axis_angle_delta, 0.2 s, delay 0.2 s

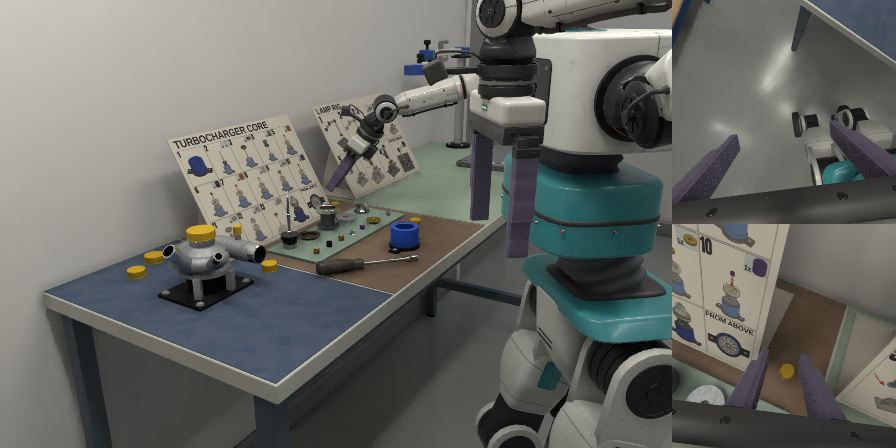R 407 -659 74, 53 -22 -82, -39 -92 0, 42. L 268 259 251, 0 0 -100, 0 -100 0, 128. Base. Camera 524 954 502, -7 -94 -32, -100 8 -3

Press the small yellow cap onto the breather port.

right position: -0.5 -1.0 -3.3; rotation: 0.06 0.12 -0.99 1.3
left position: 0.0 0.0 -0.1; rotation: 0.16 0.97 0.21 0.1
base: 0.0 0.0 0.0
